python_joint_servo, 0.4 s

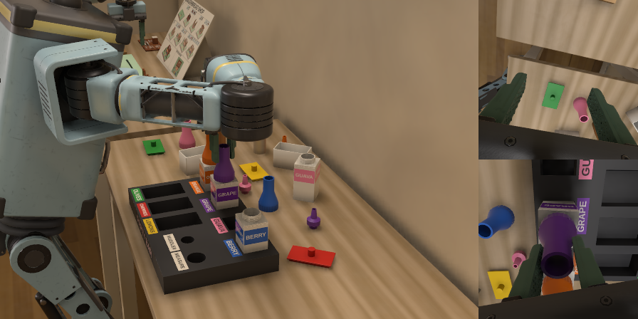R joints 109 56 -96 134 -92 86 163, 341 -221 173, 0 -1 -100, -100 -7 0, 32. L joints 102 85 -66 119 99 -107 -64, 349 436 292, 0 0 -100, 99 -17 0, 71. Torso joints 477. Base. Camera -287 -1472 829, 43 80 -43, 88 -48 -1
right.servo_j([1.907, 0.982, -1.678, 2.335, -1.606, 1.508, 2.853])
right.gripper.move(0.032)
left.servo_j([1.784, 1.475, -1.152, 2.073, 1.733, -1.876, -1.121])
left.gripper.move(0.071)
torso.move(0.477)
base.move(0.000, 0.000, 0.000)

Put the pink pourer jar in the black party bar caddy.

right.servo_j([1.916, 0.982, -1.670, 2.335, -1.592, 1.516, 2.861])
right.gripper.move(0.039)
